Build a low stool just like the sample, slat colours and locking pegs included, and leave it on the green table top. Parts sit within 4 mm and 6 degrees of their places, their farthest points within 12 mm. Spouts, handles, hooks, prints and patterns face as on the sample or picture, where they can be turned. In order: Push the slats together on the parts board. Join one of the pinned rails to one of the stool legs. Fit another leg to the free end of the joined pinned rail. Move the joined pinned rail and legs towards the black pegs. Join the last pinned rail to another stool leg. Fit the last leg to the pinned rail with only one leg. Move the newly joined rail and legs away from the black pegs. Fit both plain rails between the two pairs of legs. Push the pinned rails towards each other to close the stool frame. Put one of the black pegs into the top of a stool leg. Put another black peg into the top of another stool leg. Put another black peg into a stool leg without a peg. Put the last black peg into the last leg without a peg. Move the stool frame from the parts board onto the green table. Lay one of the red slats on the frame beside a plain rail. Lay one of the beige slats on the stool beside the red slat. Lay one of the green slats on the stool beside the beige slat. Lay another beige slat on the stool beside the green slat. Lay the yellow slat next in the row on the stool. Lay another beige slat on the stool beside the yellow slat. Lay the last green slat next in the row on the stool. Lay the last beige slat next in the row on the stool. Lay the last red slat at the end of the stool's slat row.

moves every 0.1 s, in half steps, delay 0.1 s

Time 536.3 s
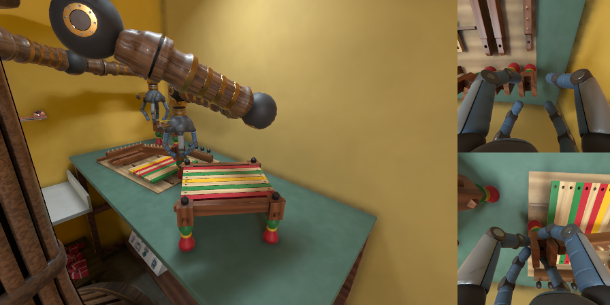C521 R450594490501600499479501598035t500479671i533492676m495534676r483497670e524528418 L385584609500600500401500487076t500548679i548500679m500452679r452500679e322502525

L498532497
Rm516462474r504508498 L496530497
Rt501500501 L498528497
Rt501500501 L497524495
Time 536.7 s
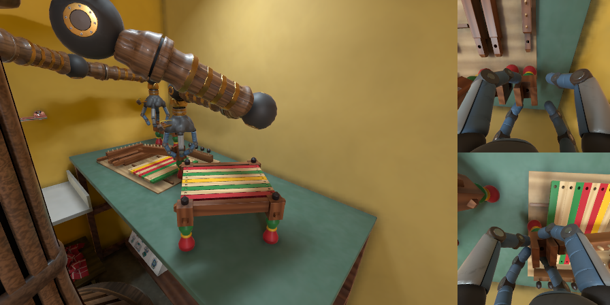C521 R450594490501600500479501598035t500479671i533492676m495534676r483497671e524528418 L385591609500600500401500487076t500548679i548500679m500452679r452500679e324506525

Rt501500500 L498516497
Rt501500500 L498508497
Rt501500500
Rt501500500r503508499
